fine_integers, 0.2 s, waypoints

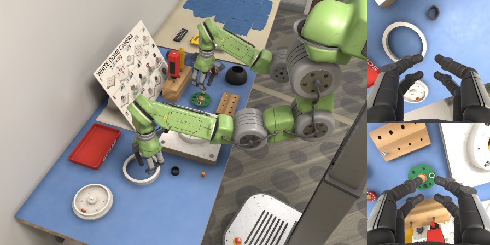R 522 -57 127, 1 2 -100, 4 100 2, 20, tips 18 -18 147, 18 18 147, -18 17 146, -18 -17 146. L 442 406 130, 0 0 -100, -96 28 0, 19, tips 18 18 146, 18 -18 146, -18 -18 146, -18 18 146. Base. Camera -27 900 1042, 38 -57 -72, -82 -57 2
52190,-5706,12682,688,31341,325,2041,1841,-1834,14693,1842,1807,14693,-1842,1748,14609,-1842,-1736,14616,44158,40581,13014,18888,-25075,14,1945,1847,1761,14626,1842,-1784,14639,-1842,-1776,14643,-1842,1795,14631,0,0,0

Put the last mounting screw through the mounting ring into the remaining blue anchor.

50311,-10564,12217,-681,31406,138,2045,1840,-1804,14611,1842,1876,14609,-1842,1759,14605,-1842,-1747,14611,44118,40602,13027,18895,-25081,8,1965,1847,1770,14625,1842,-1857,14656,-1842,-1742,14643,-1842,1862,14627,-3,1,-1
